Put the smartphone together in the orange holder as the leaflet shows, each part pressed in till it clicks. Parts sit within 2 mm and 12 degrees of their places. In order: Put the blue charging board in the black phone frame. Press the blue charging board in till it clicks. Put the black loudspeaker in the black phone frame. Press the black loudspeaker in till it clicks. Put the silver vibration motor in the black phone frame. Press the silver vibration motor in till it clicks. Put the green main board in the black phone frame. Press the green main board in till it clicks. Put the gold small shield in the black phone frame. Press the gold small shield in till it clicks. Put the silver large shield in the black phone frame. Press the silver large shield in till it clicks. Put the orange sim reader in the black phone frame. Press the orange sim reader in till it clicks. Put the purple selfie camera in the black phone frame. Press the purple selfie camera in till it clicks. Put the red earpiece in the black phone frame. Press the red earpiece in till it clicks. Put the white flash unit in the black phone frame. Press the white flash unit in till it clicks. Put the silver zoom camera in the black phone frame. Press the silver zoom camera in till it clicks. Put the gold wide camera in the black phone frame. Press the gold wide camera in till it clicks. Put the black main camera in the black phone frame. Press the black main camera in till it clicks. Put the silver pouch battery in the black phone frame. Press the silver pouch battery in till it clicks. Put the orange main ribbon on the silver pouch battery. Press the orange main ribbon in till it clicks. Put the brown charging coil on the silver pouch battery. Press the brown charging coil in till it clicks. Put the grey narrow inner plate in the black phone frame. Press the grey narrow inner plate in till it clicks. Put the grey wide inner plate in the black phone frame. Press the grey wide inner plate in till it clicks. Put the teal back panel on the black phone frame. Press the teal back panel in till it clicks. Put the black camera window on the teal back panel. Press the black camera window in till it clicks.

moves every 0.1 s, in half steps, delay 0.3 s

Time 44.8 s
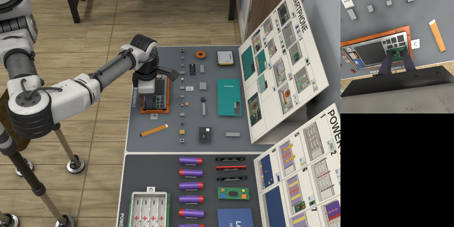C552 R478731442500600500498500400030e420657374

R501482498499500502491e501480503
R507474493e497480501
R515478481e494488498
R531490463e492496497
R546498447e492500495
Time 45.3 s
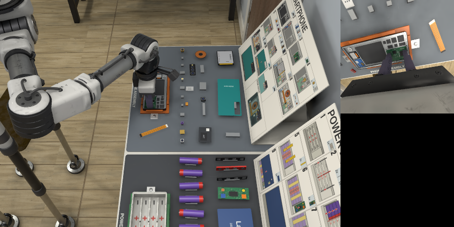C552 R478730442500600500498500400030e420656374

R556500436500498500500e497504498
R560500429e500504500
R561502428500498500500e506510502
R561500428500498500500e506504502
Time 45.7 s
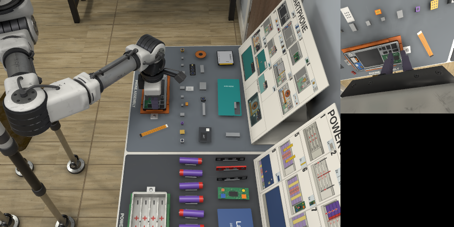C552 R484727435499600500498500400021e419654373

R553502437498498499500
R544504447498498499500
R529508466
R513516484
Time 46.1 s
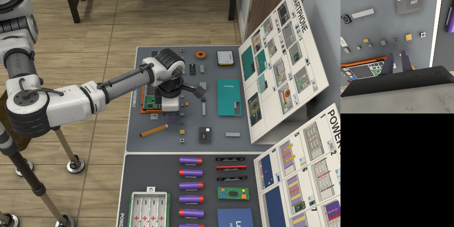C552 R497727420499600501500501400021e420656374

hold
R500506500
hold
hold
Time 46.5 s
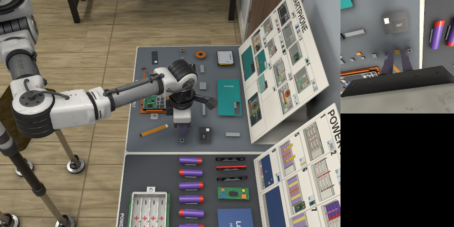C552 R503729412499600500501500400021e422658374

hold
R500504500
R500508500
R499512502
R500510500
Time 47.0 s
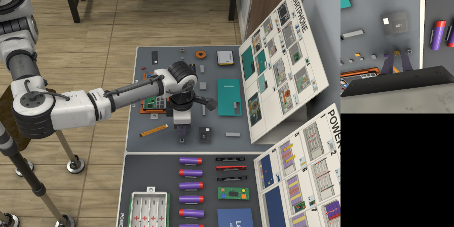C552 R503730412500600500501500400021e422658374

R500506500
R500504500
R500502500500500500488
hold
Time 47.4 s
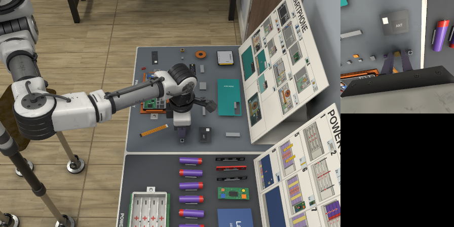C552 R503732412500600500501500400021e422659374

R500500500
hold
hold
hold
hold
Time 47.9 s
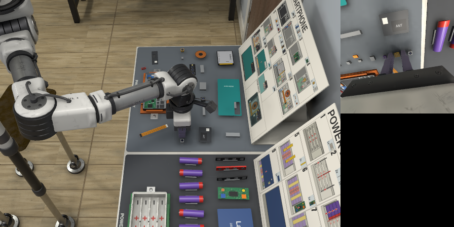C552 R503732412500600500501500400021e422659374

hold
R499488502
R496476507
R480474527
R463480550e492480497
R449488567500502500500e491484496
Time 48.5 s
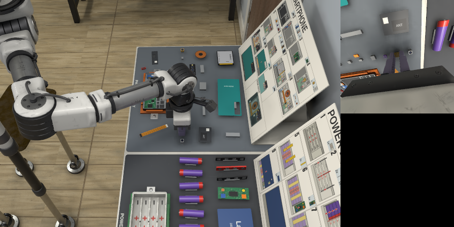C552 R503730413500600500501500400013e422658374

R441496576e494490498
R438502581502504501500e499492502
R441500581
R448498573502502501500
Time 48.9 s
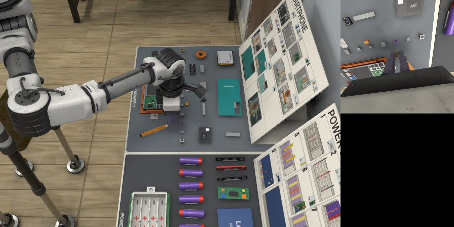C552 R494727423500600499500499400013e420655374

R457500560
R470506540
R484512521
R495510508
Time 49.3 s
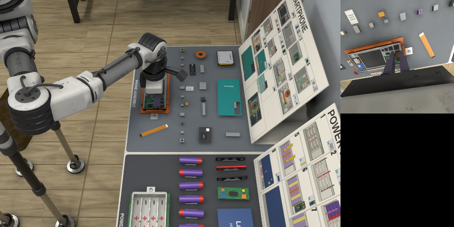C552 R481727441500600500498500400013e421654374

hold
hold
hold
hold
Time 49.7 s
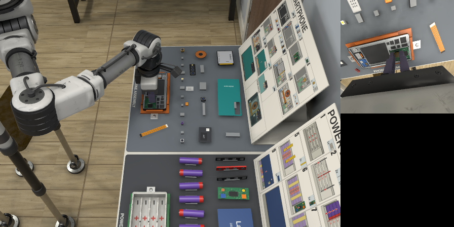C552 R479729443500600500498500400013e422656375

R500504500500504500500
R498510499
R498512499500504500500
R500508500
R499504502
R499502502500500500510
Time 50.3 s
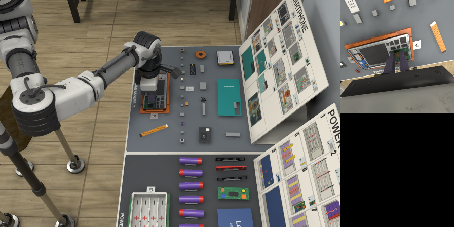C552 R479730443500600500496500400013e422656375

R500502500500500500503
hold
hold
hold
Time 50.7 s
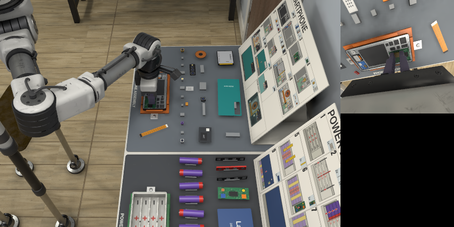C552 R479731443500600500495500400013e422657375

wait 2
R500494500
R499490497
R500492488e491490496
R502498482e485490493
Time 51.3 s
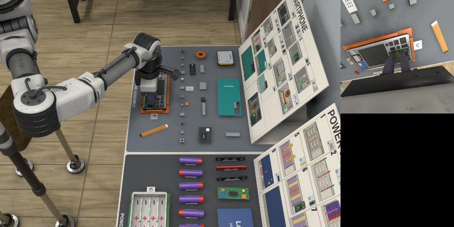C552 R479731443499600500495500400016e422657375

R503504485
R502508494
R500510500
R500512500
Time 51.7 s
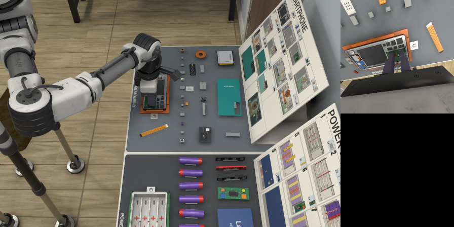C552 R479730441500600500495500400016e421655374

R500516500
R500518500
R500518500
hold
